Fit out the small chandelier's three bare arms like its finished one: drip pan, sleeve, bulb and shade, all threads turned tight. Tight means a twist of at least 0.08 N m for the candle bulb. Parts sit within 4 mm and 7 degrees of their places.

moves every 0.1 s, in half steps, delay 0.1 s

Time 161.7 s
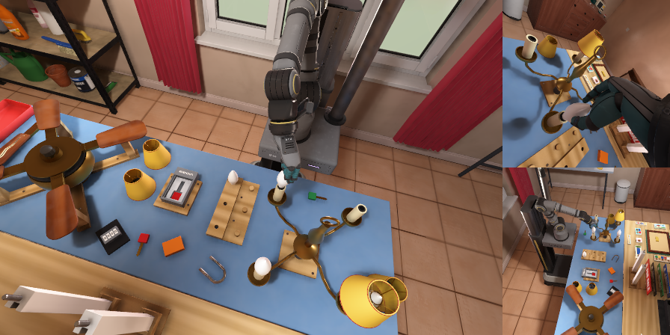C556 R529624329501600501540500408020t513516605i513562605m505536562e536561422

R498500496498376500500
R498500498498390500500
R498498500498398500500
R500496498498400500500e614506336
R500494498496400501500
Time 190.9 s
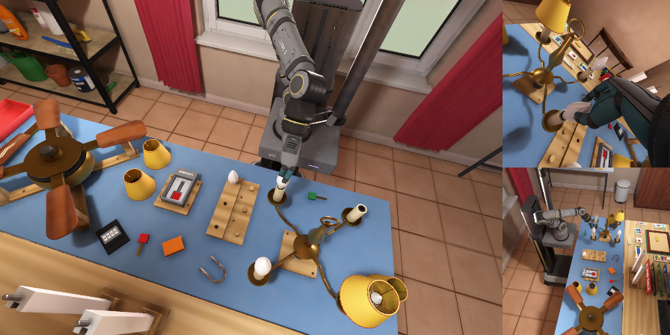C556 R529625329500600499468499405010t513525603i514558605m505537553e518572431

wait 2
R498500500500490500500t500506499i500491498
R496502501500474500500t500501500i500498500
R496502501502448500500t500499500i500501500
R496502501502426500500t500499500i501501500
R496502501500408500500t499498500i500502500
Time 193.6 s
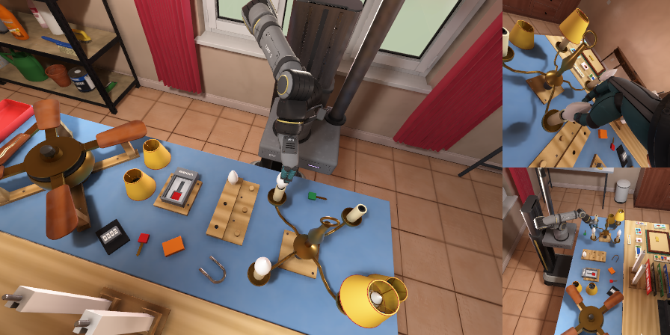C556 R529625329500600500482500402011t512524604i514558605m505537558e513575432

R498502500500534500500t503513496i501484496m500500497
R496502501
Ri501485496m500500498
Rt504513496m500500498
hold
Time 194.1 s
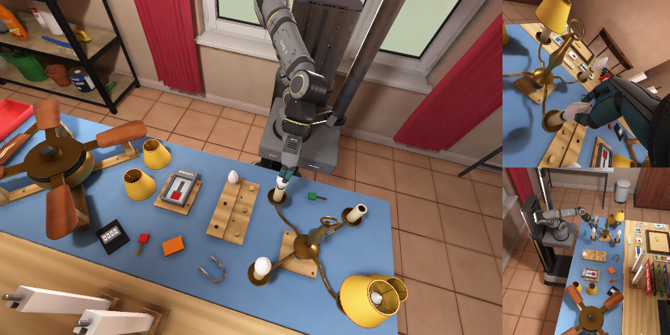C556 R529625329500600499468499405010t511524604i514557605m506537555e518572431

R498500498500500500500
Rt505513496m500501498
hold
hold
R498500498
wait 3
R498500500500498500500i501487496
R496502501500490500500t502506499i500494499
R494502503502476500500t500499500i500501500
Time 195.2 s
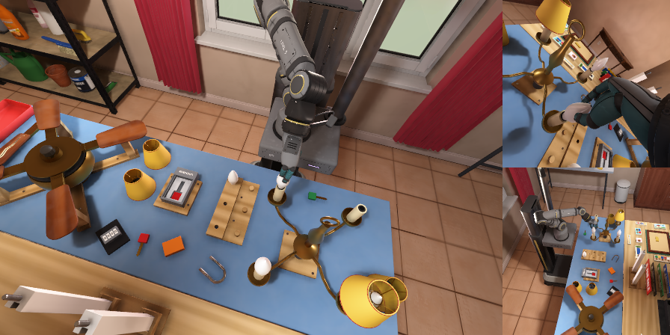C556 R529625329500600499470499405011t512524604i513557605m506538552e517572431

R494502503502450500500
R496502502502426500500t499498500i500501500
R496502501500408500500t499498500i500501500
R498502500500404498500t499496500i500502500
R500502500500412498500t500496500i501502500
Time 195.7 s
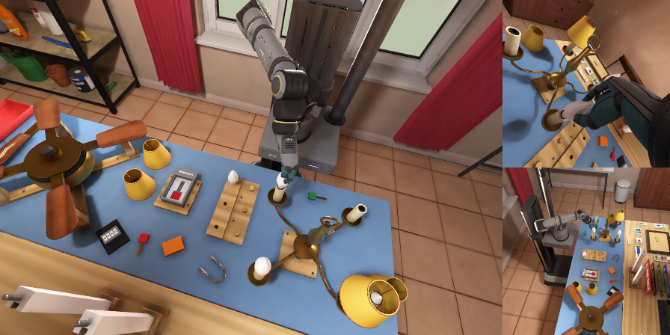C556 R528625329500600500516500401016t512521604i513561606m506538552e502585430

R500502498500426500500i501502499
R500502498500450500500
Ri499500500m500500501
Rt501498500m500499505
Rm500498506
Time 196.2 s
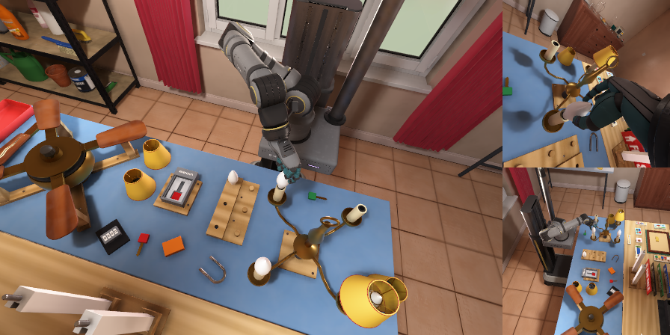C556 R528626329501600500549499413019t512518604i513563605m506538554e493594425

Rm500499506
Rm500500505
R500498500500502500500t500505501i500494500m500500504
R500498500500504500500t500509501m500500503
R500500498500514500500t500504501i500494500
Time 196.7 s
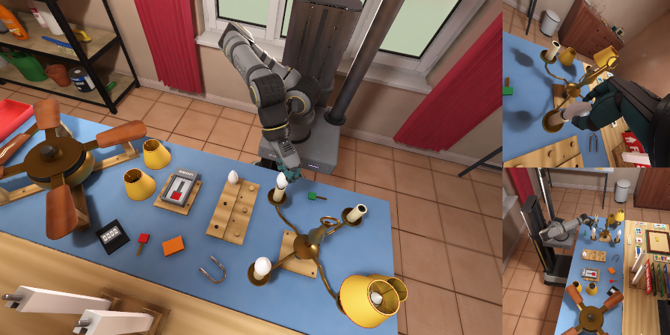C556 R528626329501600500548499412015t512520605i513560606m506536561e494594425

R500500498500528500500t500505500i500500499
R500500498500548500500t500503499i500494499
R498500500500566500500t501509497i501489497m500500498
R500500500500580500500t502513496i502484496m500500497
R500502500500588500500t502511497i502486497
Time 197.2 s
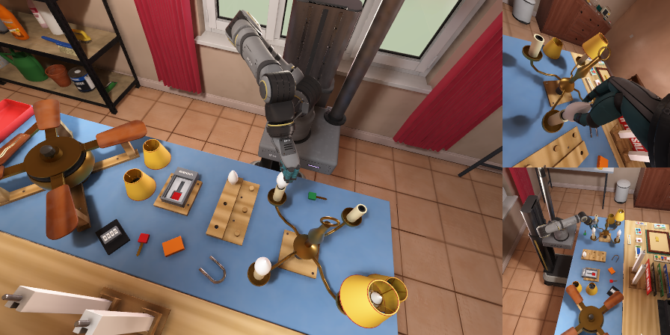C556 R529625329500600500517500401010t511524604i513558605m506536561e502585430

R498502500500586500500t503512497i502485496m500500497
R496502499500576500500t504513496i501484495m500500497
R494504499500556500500i501484495
R494504501500534500500t505513496m500500497
hold
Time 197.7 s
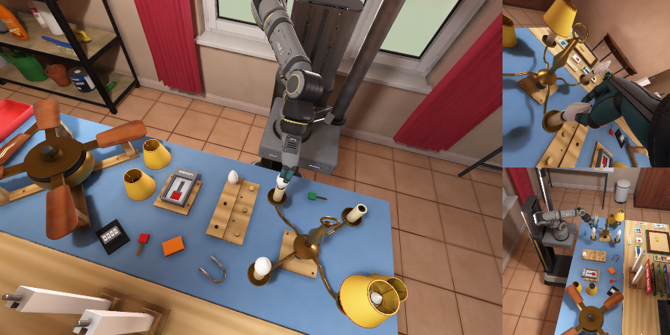C556 R529625329500600499471499404009t510525604i514557605m506536557e517572431

hold
Rt507514496m500500498
hold
R498500498500500500500
hold
Rm500501499
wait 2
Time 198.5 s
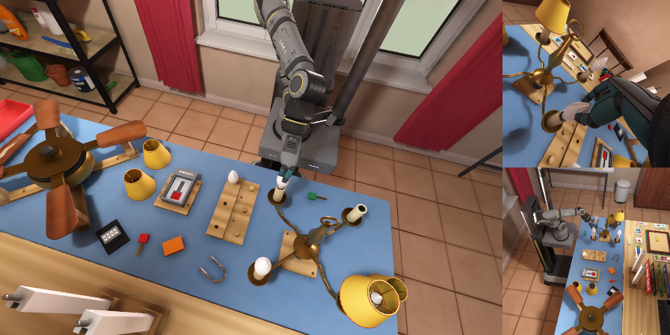C556 R529625329500600499468499405010t511525604i514556605m506537553e518572431

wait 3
R498500498500498500500t506514496i501486496
R498502500502490500500t503507498i500493498
R498504502502476500500t500499500i500501500
R498504502502452500500
R498502502500428500500t500498500i501501500
R498502500500410500500t500498500i501501500
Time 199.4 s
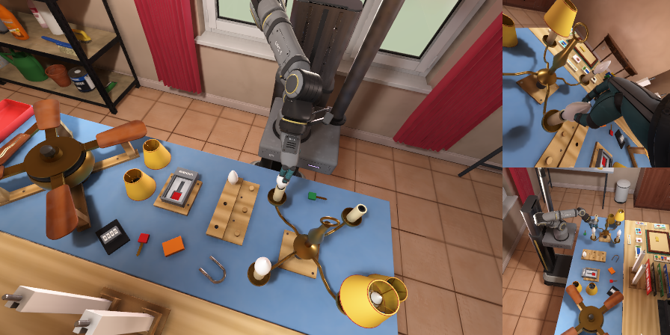C556 R529625329500600499484499401012t512524604i513559605m506537553e511577432

R498502500500402500500t500496500i501502500
R500502498500410500500t500496500i500503500
R500502498500424500500
R500502498500450500500t500497500i500501500m500500501
Rt500497500i499499500m500499505
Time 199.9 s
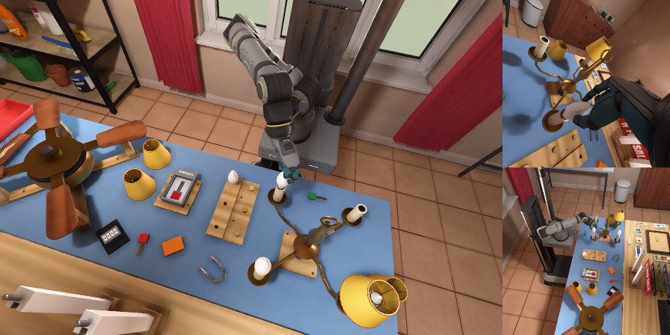C556 R528626329500600500542499409018t511519604i514563605m506537553e494593426

Rt501497500i499499500m500500505
Rm500500505
Rm500500505
hold
R500500498500502500500t501505501i500495500m500500503
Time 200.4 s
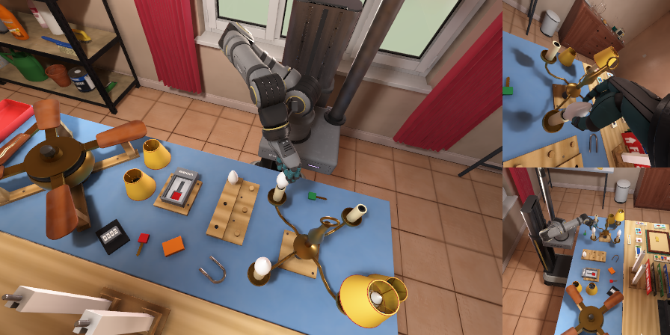C556 R528626329501600500549499413021t512516604i513562605m506537560e494594425

R500500498500506500500t501510501
R500500498500514500500i500495500
R500500500500528500500t500505500i500500499
R498500500500546500500t500503499i500495499
R498500498500566500500t501508497i501489497m500500499
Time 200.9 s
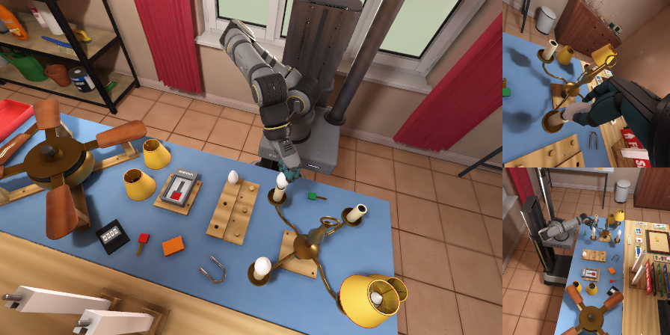C556 R528626329500600500540499408013t513523605i513560605m506537562e497590428

R500500498500580500500t502514495i502483496m500500497
R500500498500588500500t502514495i502483495
R498502500500586500500m500500497
R498502500500576500500m500500497
R496504501500558500500t505513496i501485496e554458495
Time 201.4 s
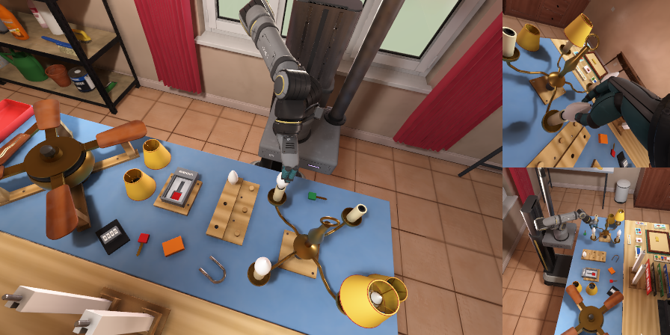C556 R529625329500600499487499401009t509525604i514557605m506537559e514575432

Rt507513496m500500497
hold
hold
R494504501502504500500t508513497i500486496m500500498
hold
